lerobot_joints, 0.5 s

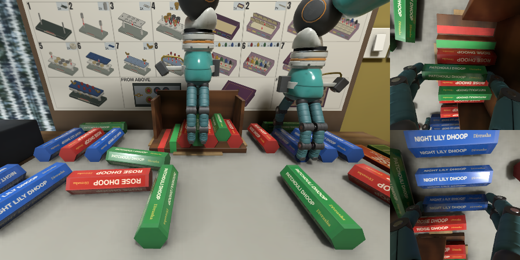R joints 117 61 -108 91 -75 64 49, 549 -212 39, 1 0 -100, -100 0 -1, 113, tips 0 -65 145, 12 65 147, -12 65 147. L joints 128 29 -112 72 -63 63 59, 565 -5 70, 6 0 -100, 100 -2 6, 114, tips 0 66 146, 12 -66 147, -12 -66 147. Torso joints 421. Base. Head 0 21. Camera 195 0 192, 94 0 -35, 0 -100 0
{"right_j1.pos": 117.2, "right_j2.pos": 60.9, "right_j3.pos": -108.0, "right_j4.pos": 90.9, "right_j5.pos": -74.8, "right_j6.pos": 63.8, "right_j7.pos": 48.5, "right_grip.pos": 89, "right_thumb_x.pos": 0.0, "right_thumb_y.pos": -64.9, "right_thumb_z.pos": 145.5, "right_index_x.pos": 11.5, "right_index_y.pos": 64.7, "right_index_z.pos": 146.5, "right_middle_x.pos": -11.5, "right_middle_y.pos": 64.9, "right_middle_z.pos": 147.0, "left_j1.pos": 127.7, "left_j2.pos": 29.3, "left_j3.pos": -111.5, "left_j4.pos": 72.4, "left_j5.pos": -63.2, "left_j6.pos": 63.3, "left_j7.pos": 59.2, "left_grip.pos": 91, "left_thumb_x.pos": 0.0, "left_thumb_y.pos": 65.7, "left_thumb_z.pos": 145.6, "left_index_x.pos": 11.5, "left_index_y.pos": -66.0, "left_index_z.pos": 146.7, "left_middle_x.pos": -11.5, "left_middle_y.pos": -65.7, "left_middle_z.pos": 146.9, "t1.pos": 420.6, "forward.pos": 0.0, "left.pos": 0.0, "turn_left.pos": 0.0, "pan.pos": 0.1, "tilt.pos": 20.7}

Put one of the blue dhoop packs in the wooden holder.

{"right_j1.pos": 121.9, "right_j2.pos": 61.7, "right_j3.pos": -107.0, "right_j4.pos": 91.4, "right_j5.pos": -71.9, "right_j6.pos": 68.2, "right_j7.pos": 48.6, "right_grip.pos": 75, "right_thumb_x.pos": 0.0, "right_thumb_y.pos": -53.7, "right_thumb_z.pos": 147.6, "right_index_x.pos": 11.5, "right_index_y.pos": 54.5, "right_index_z.pos": 149.1, "right_middle_x.pos": -11.5, "right_middle_y.pos": 55.9, "right_middle_z.pos": 148.9, "left_j1.pos": 140.6, "left_j2.pos": 30.6, "left_j3.pos": -123.4, "left_j4.pos": 92.7, "left_j5.pos": -83.8, "left_j6.pos": 45.3, "left_j7.pos": 86.9, "left_grip.pos": 94, "left_thumb_x.pos": 0.0, "left_thumb_y.pos": 67.7, "left_thumb_z.pos": 145.5, "left_index_x.pos": 11.5, "left_index_y.pos": -66.8, "left_index_z.pos": 146.8, "left_middle_x.pos": -11.5, "left_middle_y.pos": -66.6, "left_middle_z.pos": 146.9, "t1.pos": 419.6, "forward.pos": -0.2, "left.pos": 0.0, "turn_left.pos": 0.0, "pan.pos": 0.0, "tilt.pos": 20.5}
